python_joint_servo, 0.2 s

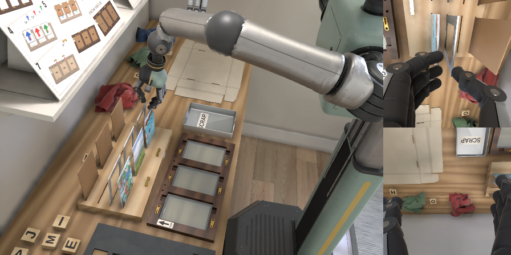R joints 142 36 -134 100 -75 37 52, 531 -281 407, 0 0 -100, 0 100 0, 126, tips 0 -75 145, 23 74 147, 0 74 147, -23 74 147. L joints 104 -3 -123 65 -61 17 -21, 650 -12 194, 17 0 -99, 99 -5 16, 12, tips 0 16 145, 23 -14 146, 0 -14 147, -23 -15 147. Torso joints 790. Base. Camera 414 912 963, 6 -73 -68, -99 -15 8
right.servo_j([2.476, 0.635, -2.337, 1.744, -1.318, 0.651, 0.915])
right.gripper.move(0.126)
right.move_thumb(0.000, -0.075, 0.145)
right.move_index(0.023, 0.074, 0.147)
right.move_middle(0.000, 0.074, 0.147)
right.move_ring(-0.023, 0.074, 0.147)
left.servo_j([1.815, -0.051, -2.145, 1.142, -1.063, 0.297, -0.369])
left.gripper.move(0.012)
left.move_thumb(0.000, 0.016, 0.145)
left.move_index(0.023, -0.014, 0.146)
left.move_middle(0.000, -0.014, 0.147)
left.move_ring(-0.023, -0.015, 0.147)
torso.move(0.790)
base.move(0.000, 0.000, 0.000)

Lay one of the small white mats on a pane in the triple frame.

right.servo_j([2.477, 0.635, -2.335, 1.746, -1.318, 0.651, 0.917])
left.servo_j([1.782, -0.086, -2.174, 1.033, -1.045, 0.331, -0.419])
left.gripper.move(0.013)
